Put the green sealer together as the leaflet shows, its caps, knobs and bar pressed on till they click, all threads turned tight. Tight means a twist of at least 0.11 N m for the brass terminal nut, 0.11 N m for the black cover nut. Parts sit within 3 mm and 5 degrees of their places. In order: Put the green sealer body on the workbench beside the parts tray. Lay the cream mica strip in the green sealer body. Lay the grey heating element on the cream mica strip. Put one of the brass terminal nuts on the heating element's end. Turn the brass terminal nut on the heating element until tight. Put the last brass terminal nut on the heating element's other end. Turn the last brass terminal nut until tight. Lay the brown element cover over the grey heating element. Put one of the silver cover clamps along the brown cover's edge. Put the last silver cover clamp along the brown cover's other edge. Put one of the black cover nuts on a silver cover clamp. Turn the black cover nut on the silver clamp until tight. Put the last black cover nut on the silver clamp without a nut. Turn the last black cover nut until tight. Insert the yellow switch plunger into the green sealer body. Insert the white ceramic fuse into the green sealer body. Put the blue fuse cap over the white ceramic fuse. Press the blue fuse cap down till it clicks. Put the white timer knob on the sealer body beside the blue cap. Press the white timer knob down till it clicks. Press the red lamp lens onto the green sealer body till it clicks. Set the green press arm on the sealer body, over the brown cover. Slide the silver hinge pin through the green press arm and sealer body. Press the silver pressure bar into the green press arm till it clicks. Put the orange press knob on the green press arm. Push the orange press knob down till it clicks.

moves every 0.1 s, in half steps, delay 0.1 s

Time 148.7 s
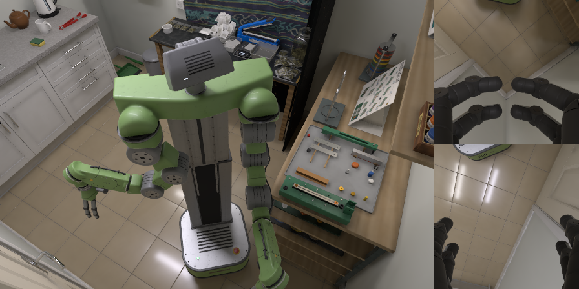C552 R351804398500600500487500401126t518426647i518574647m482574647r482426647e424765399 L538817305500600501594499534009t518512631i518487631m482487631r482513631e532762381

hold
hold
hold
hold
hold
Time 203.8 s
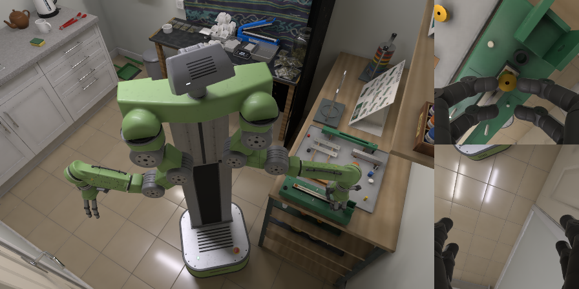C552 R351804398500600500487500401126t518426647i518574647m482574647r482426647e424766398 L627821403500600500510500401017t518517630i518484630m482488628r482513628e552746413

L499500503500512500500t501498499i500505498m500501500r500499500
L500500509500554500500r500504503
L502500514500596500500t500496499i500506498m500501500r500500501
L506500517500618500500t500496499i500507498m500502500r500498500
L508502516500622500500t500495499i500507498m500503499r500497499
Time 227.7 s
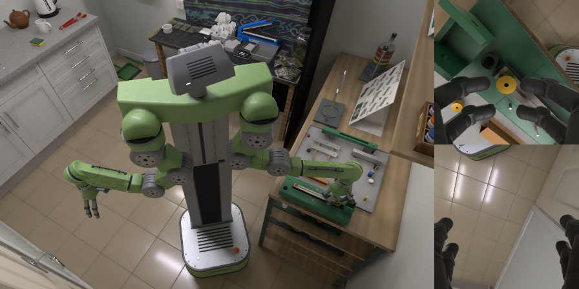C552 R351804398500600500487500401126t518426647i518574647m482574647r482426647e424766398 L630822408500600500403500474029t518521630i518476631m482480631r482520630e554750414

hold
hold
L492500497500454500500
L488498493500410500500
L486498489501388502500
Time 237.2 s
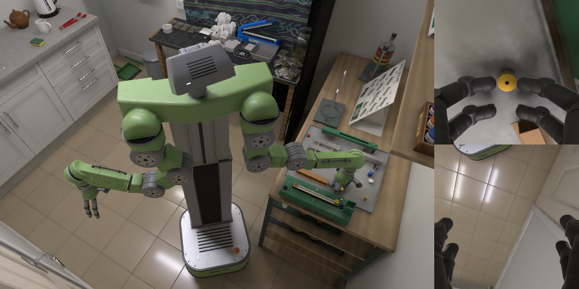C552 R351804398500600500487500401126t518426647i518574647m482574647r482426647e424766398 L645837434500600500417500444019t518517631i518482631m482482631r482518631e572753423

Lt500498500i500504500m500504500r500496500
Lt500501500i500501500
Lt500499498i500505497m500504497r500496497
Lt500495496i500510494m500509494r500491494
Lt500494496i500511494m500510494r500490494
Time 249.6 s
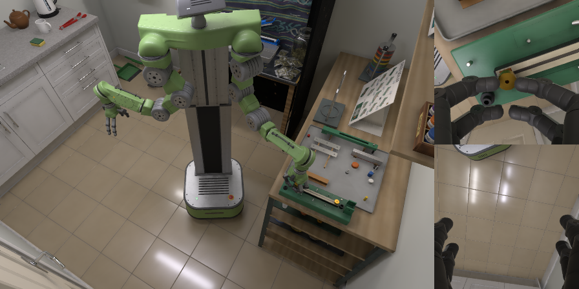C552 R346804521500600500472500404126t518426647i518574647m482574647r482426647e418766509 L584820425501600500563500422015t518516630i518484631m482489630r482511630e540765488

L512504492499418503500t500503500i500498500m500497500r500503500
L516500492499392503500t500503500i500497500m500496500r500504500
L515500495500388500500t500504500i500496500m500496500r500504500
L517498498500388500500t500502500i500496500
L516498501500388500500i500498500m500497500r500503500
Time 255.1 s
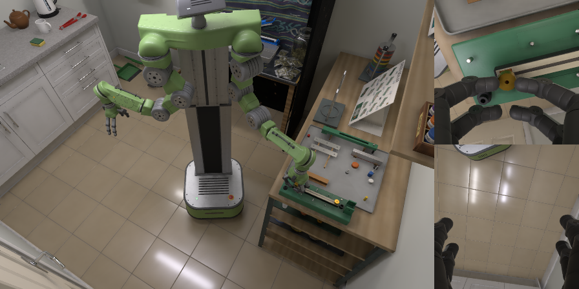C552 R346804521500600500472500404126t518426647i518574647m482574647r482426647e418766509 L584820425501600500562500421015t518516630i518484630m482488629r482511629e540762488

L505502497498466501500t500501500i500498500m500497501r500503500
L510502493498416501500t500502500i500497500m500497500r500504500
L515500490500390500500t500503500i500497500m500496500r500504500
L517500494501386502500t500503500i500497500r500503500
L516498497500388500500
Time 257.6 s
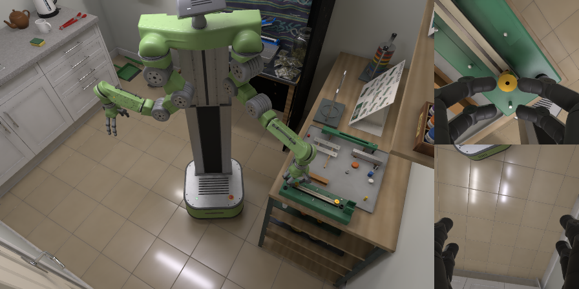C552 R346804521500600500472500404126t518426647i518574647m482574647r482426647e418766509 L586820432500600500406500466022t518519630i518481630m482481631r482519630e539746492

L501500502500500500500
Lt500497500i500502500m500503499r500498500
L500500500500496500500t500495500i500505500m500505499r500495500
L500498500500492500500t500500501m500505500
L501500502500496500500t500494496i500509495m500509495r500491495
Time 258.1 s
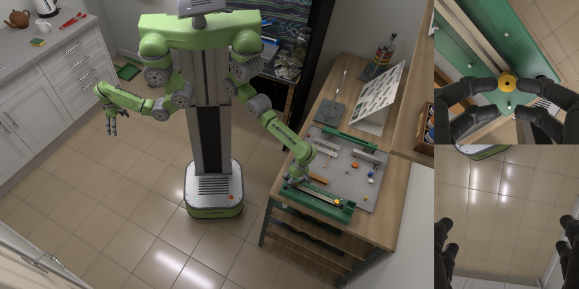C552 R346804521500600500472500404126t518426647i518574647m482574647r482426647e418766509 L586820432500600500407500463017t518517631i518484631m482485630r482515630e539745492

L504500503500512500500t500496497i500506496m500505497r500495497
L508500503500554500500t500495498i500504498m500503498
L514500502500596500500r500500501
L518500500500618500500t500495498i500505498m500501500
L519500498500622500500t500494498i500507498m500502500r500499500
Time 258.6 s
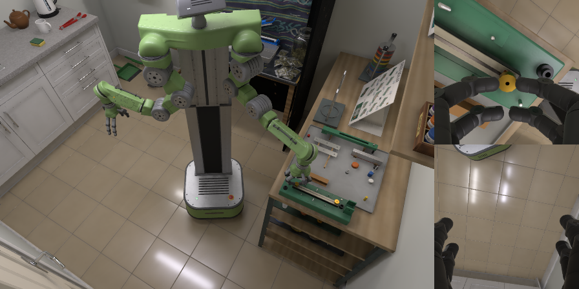C552 R346804521500600500472500404126t518426647i518574647m482574647r482426647e418766509 L589820432500600500402500519016t518516630i518484630m482490627r482511628e541748491

L519500493500624500500t500494497i500508497r500498499
L515502490500624500500i500508496m500502499r500497498
L512502488499624498500t500493496i500509495m500503498r500497498
L510502484499624498500i500510495r500497498
L506502484500622500500
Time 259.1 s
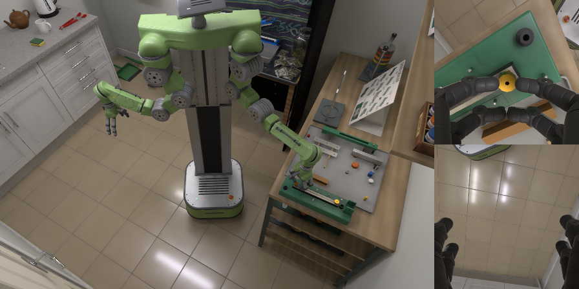C552 R346804521500600500472500404126t518426647i518574647m482574647r482426647e418766509 L592820429500600500473500596016t518516630i518484630m482493626r482508626e543751488

L503500483500622500500t500494497i500508496m500500501r500500501
L498500483500624500500t500495498i500507497m500498502r500502502
L495500485499624498500t500496498i500505498m500496502r500504502
L491500486499624498500t500497499i500504499m500496502r500504502
L488502488500624500500t500498499i500503499m500496502r500504502
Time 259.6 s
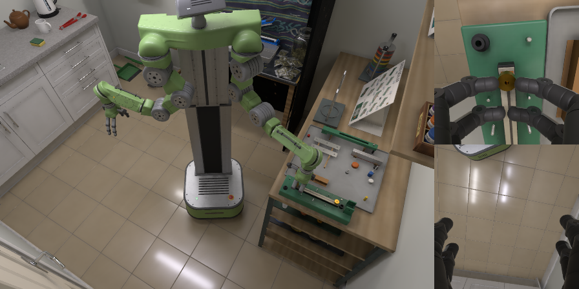C552 R346804521500600500472500404126t518426647i518574647m482574647r482426647e418766509 L591820425500600500574500567016t519515630i518483631m482490628r482510628e544755486

L483502493500624500500t500499500
L481502498500622500500
L481502502500622500500t500499499i500505498m500501499r500500499
L481502507500624500500t500498499r500499499
L483502510500624500500
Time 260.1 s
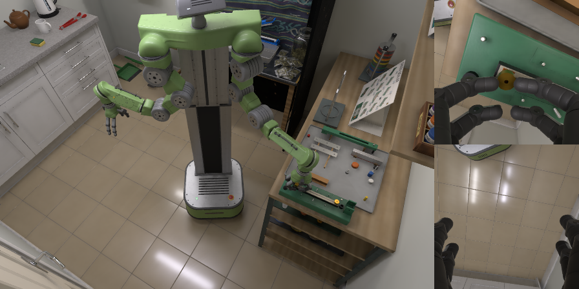C552 R346804521500600500472500404126t518426647i518574647m482574647r482426647e418766509 L586820424500600500589500454015t519515630i518484630m482489628r482512628e542759486

L486502513500616500500t500499500i500504499
L492502511498578501500i500501500
L498502505498530501500t500501500i500499500m500499500r500501500
L506504499500466500500t500502500i500498500m500498500r500502500
L513502494501416502500t500503500i500497500m500497501r500503500
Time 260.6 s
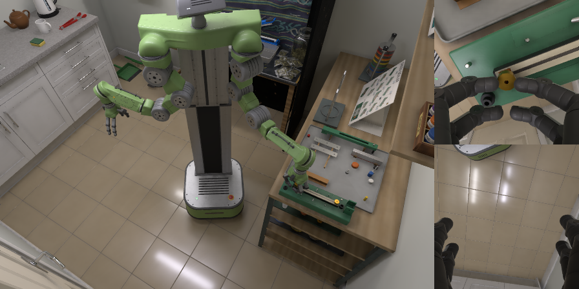C552 R346804521500600500472500404126t518426647i518574647m482574647r482426647e418766509 L585820425500600500567500426017t519516630i518483630m482488628r482513628e540761488

L514500491500392500500t500503500i500497500m500496500r500504500
L514500493500388500500m500497500
L516500497500386500500i500498500m500498500
L519498502498386501500i500500501m500497501r500502501
L516496506498388501500i500501500
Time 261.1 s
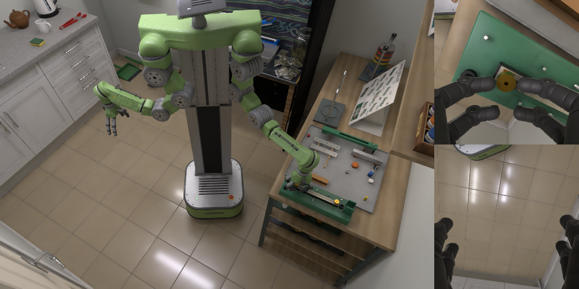C552 R346804521500600500472500404126t518426647i518574647m482574647r482426647e418766509 L589821423500600500599500516023t518519630i518480630m482484629r482517629e543756486

L513498509500388500500t500500501m500497502r500502502
L514498511500388500500i500501500
L513500514500388500500
L510500515500388500500
L506500517500386500500r500501500
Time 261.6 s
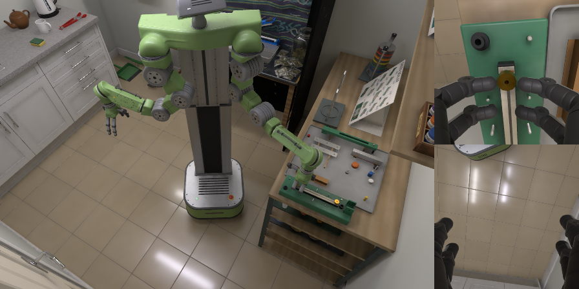C552 R346804521500600500472500404126t518426647i518574647m482574647r482426647e418766509 L592821426500600500530500595022t519519631i518481631m482482631r482518630e544753486

L502498519500386500500
L499498521500388500500
L495498518500388500500
L493500517500388500500
L489500514498388501500
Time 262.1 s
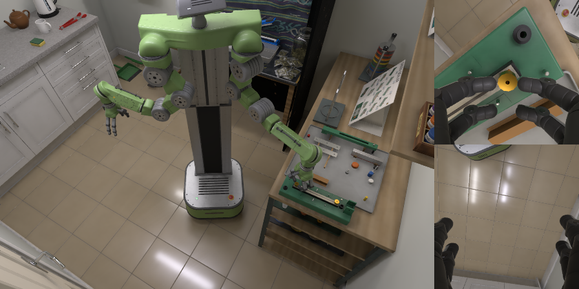C552 R346804521500600500472500404126t518426647i518574647m482574647r482426647e418766509 L592821431500600500443500582022t519519631i518481631m482482631r482519630e543749489

L486500513498388501500
L485498510501388502500
L485498505501388502500
L483500502500386500500
L485500501500394500500
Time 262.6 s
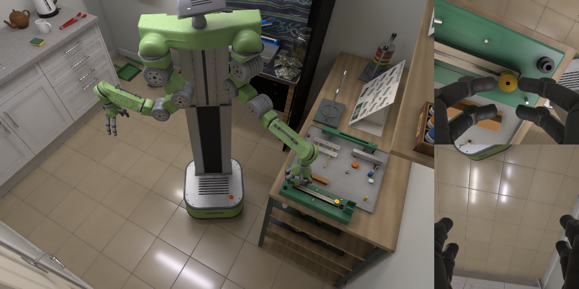C552 R346804521500600500472500404126t518426647i518574647m482574647r482426647e418766509 L587821432500600500401500485022t519519631i518481631m482482631r482519630e540745492

L489500501500432500500
hold
L501498502500496500500
L501498502
hold
L500500500500500500500t500497500i500503500m500503500r500497500
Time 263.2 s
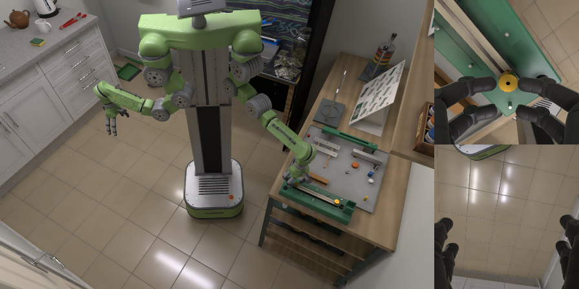C552 R346804521500600500472500404126t518426647i518574647m482574647r482426647e418766509 L586821432500600500406500466021t519519631i518482631m482482631r482519630e539746492

L498500501500496500500t500495500i500505500m500504500r500495500
L498500501500492500500t500500499i500502500m500502500r500498500
L501500502500496500500t500494496i500510495m500510495r500491495
L504500503500512500500t500486491i500521486m500520487r500481487
L508500503500554500500t500482488i500526481m500524481r500476482
L515500504500596500500t500483489i500523483m500515489r500485490
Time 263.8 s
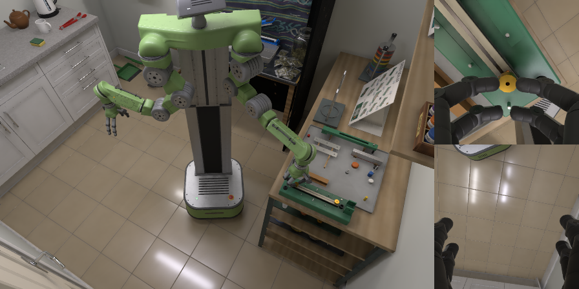C552 R346804521500600500472500404126t518426647i518574647m482574647r482426647e418766509 L587821432500600500405500470016t519517630i518484630m482495625r482507624e540746492

L518500500500618500500t500484492i500522487m500510495r500490496
L519500498500622500500t499487494i500518491m500507498r500493499
L519500493500624500500t499488494i500517491m500506498r500494499
L517500490499624498500t500490494i500515492m500504498r500497499
L514502487499624498500t500492496i500512494m500502499r500499500
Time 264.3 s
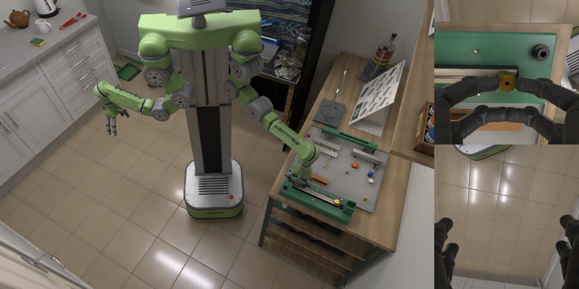C552 R346804521500600500472500404126t518426647i518574647m482574647r482426647e418766509 L591820431500600500427500568016t518516631i518484631m482494626r482506626e542750490

L511502486500624500500t500494496i500509495m500499500r500502501
L506502484500622500500t500495498i500507497m500497502r500503502
L503502483499624498500t500496498i500506497m500496502r500504502
L498500483499624498500t500497499i500505498m500496502r500504502
L495500485500624500500i500504498r500504502
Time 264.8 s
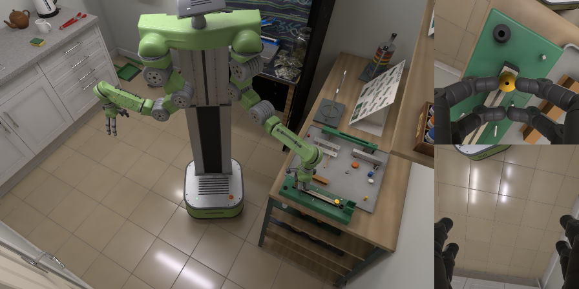C552 R346804521500600500472500404126t518426647i518574647m482574647r482426647e418766509 L592820427500600500528500596016t518516631i518484631m482491628r482509628e544753487

L491502486500622500500t500498499m500497501
L488502488500624500500i500503499r500502501
L483502493499624498500t500499500r500502501
L482502495500624500500t500497499i500507497m500501499r500499499
L481502502500624500500i500508496m500503499r500497498
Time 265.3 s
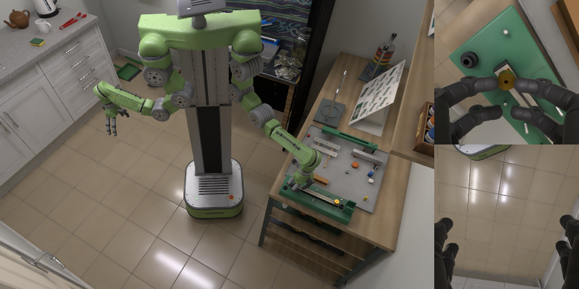C552 R346804521500600500472500404126t518426647i518574647m482574647r482426647e418766509 L588820424500600500600500508015t518515630i518484630m482488629r482513630e543757486

L483502506500624500500i500507497
L483502510500624500500
L486502513500616500500i500505498
L492502511498578501500t500499500i500502499m500499500r500501500
L498504505498528501500t500501500i500499500
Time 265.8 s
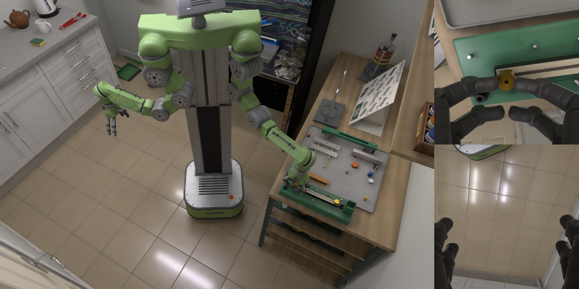C552 R346804521500600500472500404126t518426647i518574647m482574647r482426647e418766509 L584820425500600500562500421015t518515630i518484630m482491628r482510628e540761488

L506504499501466502500t500502500i500498500m500497500r500503501
L511504495501416502500t500503500i500497500m500497500
L514502491500392500500t500503500i500497500m500496500r500504500
L514500493500386500500t500503500i500497500r500503500
L516496497500386500500
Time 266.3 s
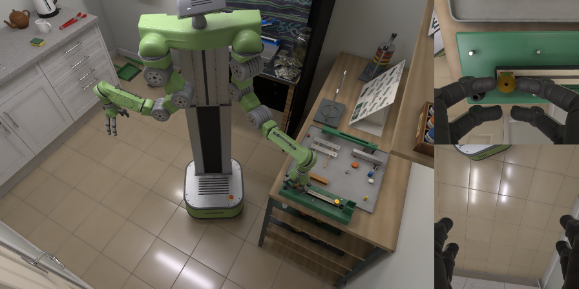C552 R346804521500600500472500404126t518426647i518574647m482574647r482426647e418766509 L586821424500600500594500466021t518518630i518481630m482487628r482514628e542758486

L519498502500388500500i500500501m500497501r500503501
L518498505500388500500t500500501i500501500m500496501r500503501
L515500508500388500500t500499500m500496502r500503502
L514498511500388500500i500501500
L511498514500388500500
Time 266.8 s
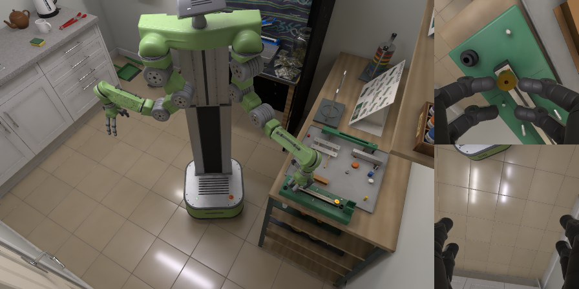C552 R346804521500600500472500404126t518426647i518574647m482574647r482426647e418766509 L591821424500600500579500561023t518519631i518480630m482482630r482518630e544754485

L508498516500386500500
L506500517500386500500r500501500
L502500519500388500500
L501498520500388500500
L495498518500388500500
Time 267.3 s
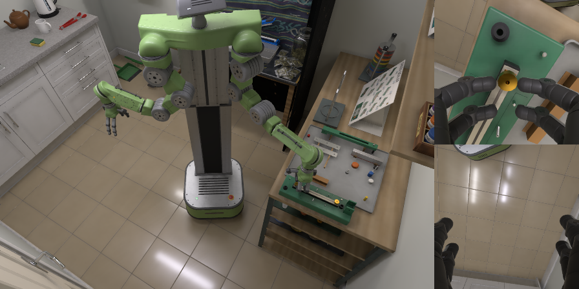C552 R346804521500600500472500404126t518426647i518574647m482574647r482426647e418766509 L592821428500600500490500599022t518519630i518481631m482482630r482519630e544750488

L493500517500388500500
L489500514500388500500
L488498512500388500500
L485498510500388500500
L483500506500386500500
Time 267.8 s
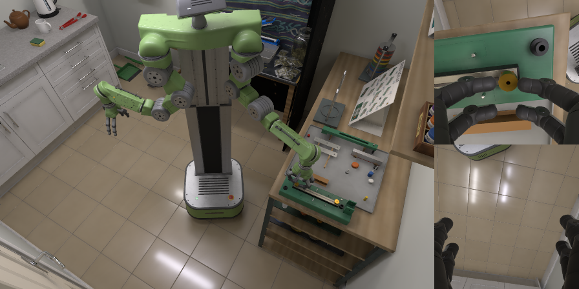C552 R346804521500600500472500404126t518426647i518574647m482574647r482426647e418766509 L590821432500600500410500545022t518519630i518481631m482482630r482519630e541746491

L483500502500386500500
L485500501500394500500
L489500501500432500500
hold
hold
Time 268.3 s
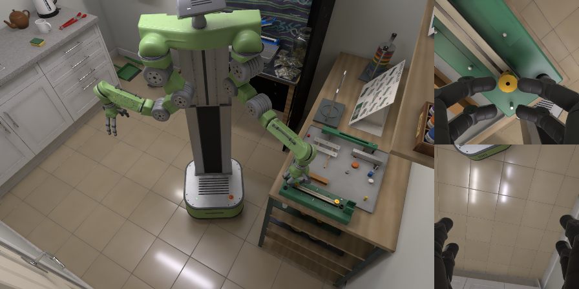C552 R346804521500600500472500404126t518426647i518574647m482574647r482426647e418766509 L586821432500600500406500466022t518519630i518481631m482482630r482519630e539746492

hold
L500498500500496500500t500495500i500505500m500504500r500495500
L498498501498492501500
L501498502498496501500t500498499i500504498m500504498r500496498
L504500503500512500500t500495496i500509494m500508495r500493495
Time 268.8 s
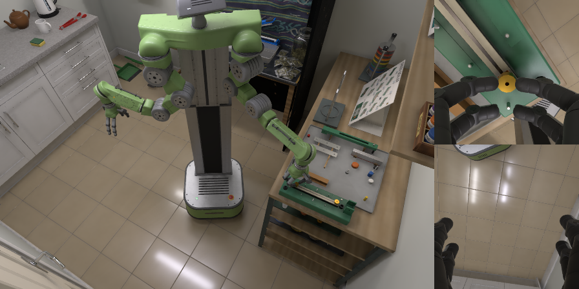C552 R346804521500600500472500404126t518426647i518574647m482574647r482426647e418766509 L586820432500600499407500464017t518517631i518484630m482486629r482514629e539746492

L509500505500554500500i500508495
L515500504500596500500t500494498i500506498m500505499r500496499
L519500502500618500500t500494497i500507497r500498500
L519500498500622500500t500493497i500508497m500501500r500498500
L517500494500624500500i500509496m500502499r500497499
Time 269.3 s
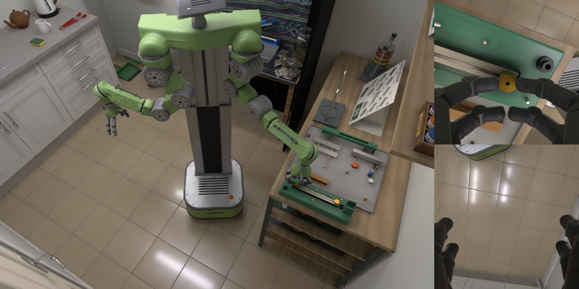C552 R346804521500600500472500404126t518426647i518574647m482574647r482426647e418766509 L590820432500600500408500540016t518516630i518484630m482492627r482509627e541748491

L515500490499624498500t500492496i500510496m500503499
L514502487499624498500t500490495i500513494m500505498r500495498
L511500486499624498500t500489495i500514494m500505498r500495498
L507502483500622500500t500491496i500511496m500502500r500498500
L503502483500622500500t500493497i500509497m500500501r500500501
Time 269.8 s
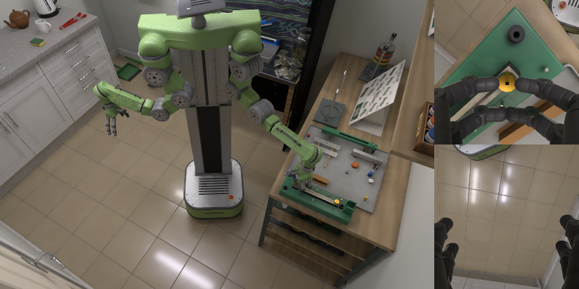C552 R346804521500600500472500404126t518426647i518574647m482574647r482426647e418766509 L592820428500600500495500600016t518516631i518484630m482494626r482507626e544752488

L498502483499624498500t500494497i500508498m500498502r500502502
L497502484499624498500t500495497i500506498m500497501r500503501
L491502486500624500500t500496498i500505499m500497502r500504502
L488504488500622500500m500497501
L485504492500624500500i500504498m500497501r500503501
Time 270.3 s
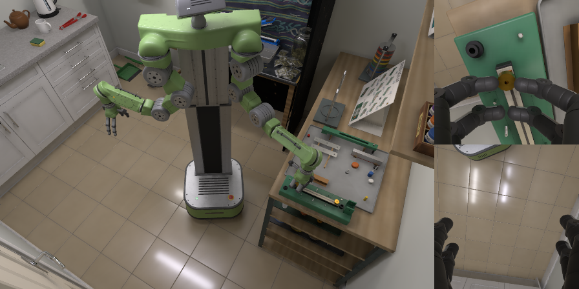C552 R346804521500600500472500404126t518426647i518574647m482574647r482426647e418766509 L590820424500600500587500550016t518515631i518483631m482490629r482510629e544755485

L482504495499624498500t500497499i500504499r500502501
L481504502499624498500t500498499m500498501
L481504507500624500500i500504499
L483502510500624500500r500501500
L486502511500616500500t500499500i500502500
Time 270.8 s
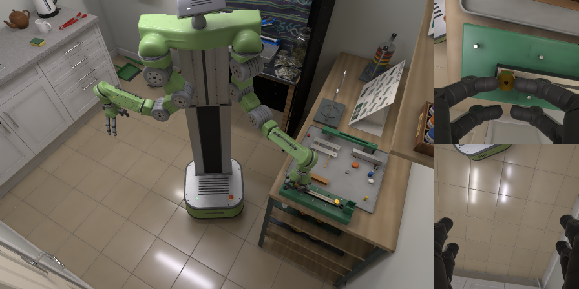C552 R346804521500600500472500404126t518426647i518574647m482574647r482426647e418766509 L586820424500600500583500445015t518514630i518484631m482488630r482512630e541760487

L491504509498578501500i500501500
L498504505499530503500t500501500i500499500
L504504498501466502500i500498500m500499500r500501500
L510504493500416500500t500502500i500497500m500498500r500502500
L514502491500390500500t500503500i500497500m500497500r500503500
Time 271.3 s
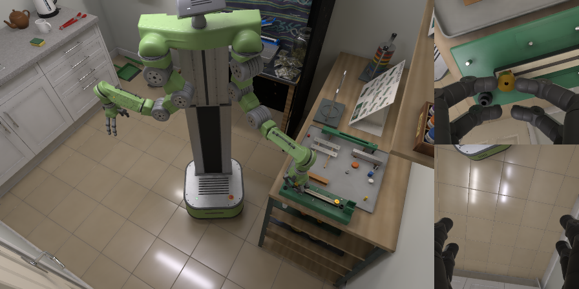C552 R346804521500600500472500404126t518426647i518574647m482574647r482426647e418766509 L586821424500600500585500448019t518516630i518481631m482487630r482514630e541760487

L515500495500386500500t500504500i500497500m500496500r500503500
L517498498500388500500i500497500
L519498502500388500500t500501500i500499500m500497500r500503500
L517498503498388501500i500502500m500497500
L514498506500388500500r500502501
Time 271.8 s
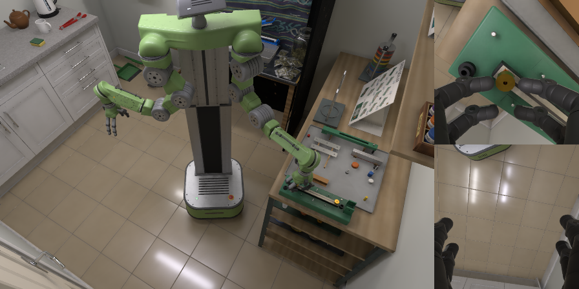C552 R346804521500600500472500404126t518426647i518574647m482574647r482426647e418766509 L590821424500600500594500535024t518519630i518479631m482482630r482518630e544756485

L512498512500388500500
L511500514500386500500
L508500516500386500500
L506498517500388500500
L502498519500388500500
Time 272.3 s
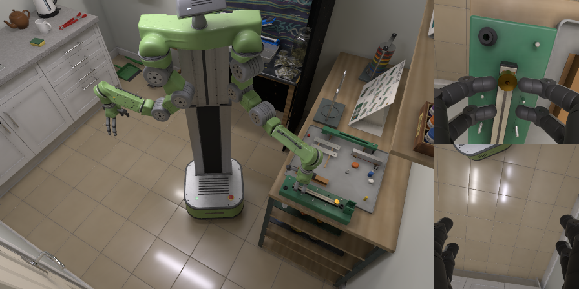C552 R346804521500600500472500404126t518426647i518574647m482574647r482426647e418766509 L592821427500600500520500598022t518519630i518481631m482481630r482519631e544752487

L501500520500388500500
L495500518500388500500
L493500517500388500500
L489498514500388500500
L488498512500388500500
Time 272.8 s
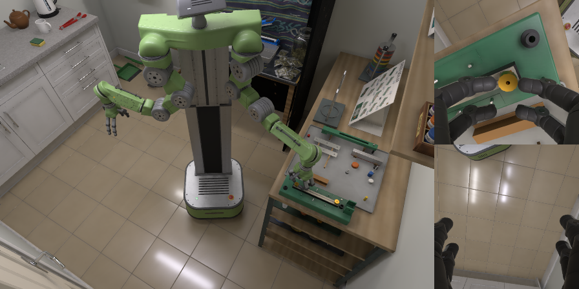C552 R346804521500600500472500404126t518426647i518574647m482574647r482426647e418766509 L591821431500600500421500561022t518519630i518481631m482481630r482519631e542748490

L485500510498388501500
L483500506498388501500
L484498503501386502500
L485498501501394502500
L489500501500432500500
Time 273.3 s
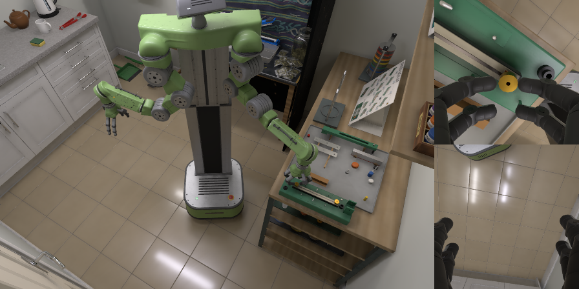C552 R346804521500600500472500404126t518426647i518574647m482574647r482426647e418766509 L587821432500600500403500477022t518519630i518481631m482481630r482519631e540745492

hold
L500498500500496500500
hold
L501500502
L501500502500500500500t500497500i500503500m500502500r500497500
L500500500500496500500t500495500i500505500m500504500r500495500
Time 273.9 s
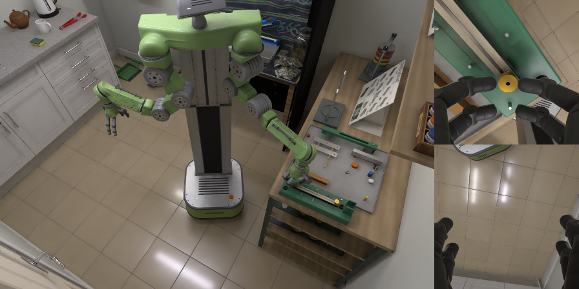C552 R346804521500600500472500404126t518426647i518574647m482574647r482426647e418766509 L587821432500600500406500466021t518519630i518482631m482481630r482518631e540746492

L498498501500492500500t501500500
L499498503500496500500t500497498i500506497m500505498r500494497
L503500501500512500500t500488492i500519487m500517489r500483488
L508500503500554500500t500486492i500520486m500518488r500482487
L514500502500596500500t500487494i500518490m500512494r500489494
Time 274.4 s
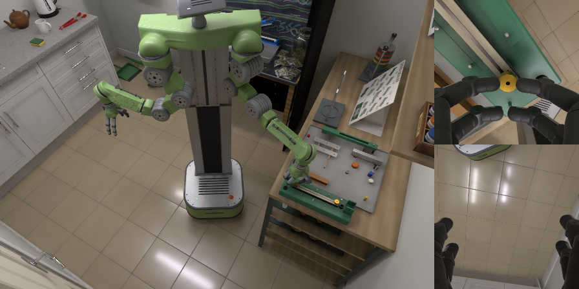C552 R346804521500600500472500404126t518426647i518574647m482574647r482426647e418766509 L587821432500600500403500477016t518517630i518485630m482493624r482505624e540746492

L518500500500618500500t500488494i500517491m500506499r500494499
L519502498500622500500
L519502493499624498500t500490494i500516491m500504498r500496498
L515502490499624498500t500491495i500513493m500502499r500498499
L514502487500624500500t500493496i500511494m500500499r500499500
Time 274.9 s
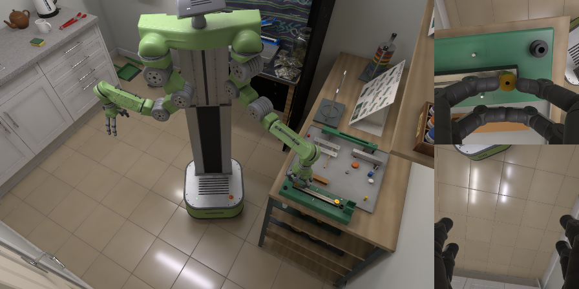C552 R346804521500600500472500404126t518426647i518574647m482574647r482426647e418766509 L591820431500600500434500575016t518516630i518485631m482493626r482505626e542750490

L510502484500624500500t501494497i500509495m500498500r500502501
L506502484500622500500t501496498i500507497m500497502r500504502
L503502483499622498500t500497498i500505497m500496502r500505502
L497502484499624498500t500497499i500504498m500496502r500505502
L495502485499624498500t500498500m500496502r500504502
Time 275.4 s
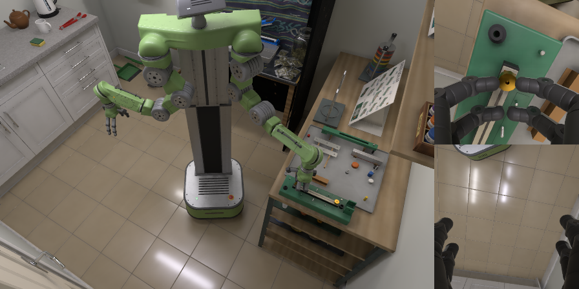C552 R346804521500600500472500404126t518426647i518574647m482574647r482426647e418766509 L592820426500600500538500593016t518516630i518484630m482489628r482510628e544753486

L489502487500624500500m500498501r500502501
L486502489500624500500t500497499i500507498m500501500r500499500
L486502494500624500500i500507497m500502499r500498499
L483502497500622500500
L483502502500622500500
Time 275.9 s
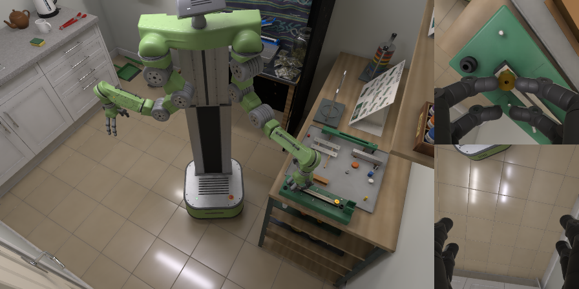C552 R346804521500600500472500404126t518426647i518574647m482574647r482426647e418766509 L588820424500600500600500508016t519515630i518483631m482488629r482510628e543757485

L483502506498624501500t500497498i500508496m500501499r500498499
L485502510498624501500t500496498i501509496m500502499
L486502513498616501500t500497498i500507497
L492502511500578500500t500499500i500503499m500500501r500501500
L498502505500530500500t500501500i500499500m500498501
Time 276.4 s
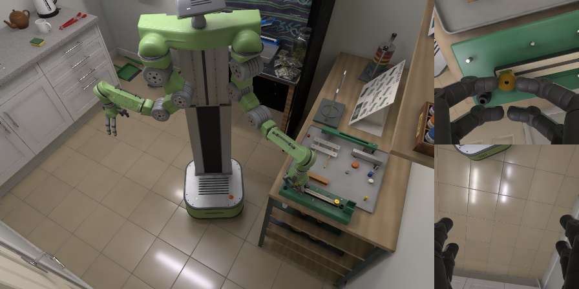C552 R346804521500600500472500404126t518426647i518574647m482574647r482426647e418766509 L584820425500600500560500420016t519516630i518484630m482490628r482509628e541761488

L507502497500464500500t500501500i500498500m500497501r500503501
L514502491500410500500t500502500i500497500m500496500r500503500
L516500492500382500500t500503500i500497500m500496500r500504500
L518500496500378500500i500497500r500503500
L519498498498378501500i500498500m500497500r500504501
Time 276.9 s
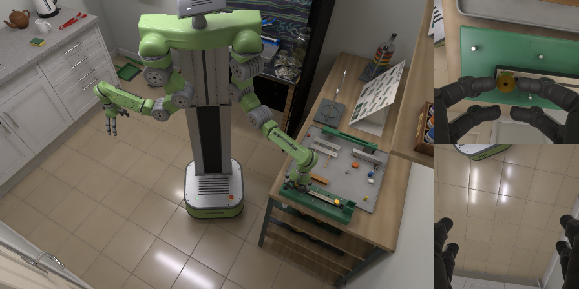C552 R346804521500600500472500404126t518426647i518574647m482574647r482426647e418766509 L587821424500600500598500481023t519519630i518480630m482485629r482513628e542758486

L517498503500380500500i500500501r500504501
L517498507500380500500i500502500m500498501r500504501
L516500510500380500500m500498501r500503501
L513500514500380500500m500498502r500502502
L510498515500380500500
